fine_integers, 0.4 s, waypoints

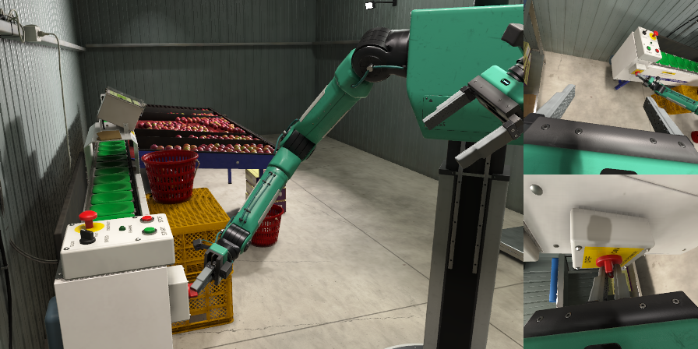R 418 -606 716, 95 -3 -30, -29 -29 -91, 10. L 540 -25 1180, 23 -74 -64, -81 -51 30, 110. Camera 1273 36 1316, -85 -44 -27, -46 89 -1
41829,-60624,71627,-16679,12635,-12545,993,54004,-2492,117984,21595,-10065,7605,11000

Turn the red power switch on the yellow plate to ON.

41849,-60678,71696,-13324,12234,-12237,11,53958,-2448,117983,21576,-10068,7623,11000
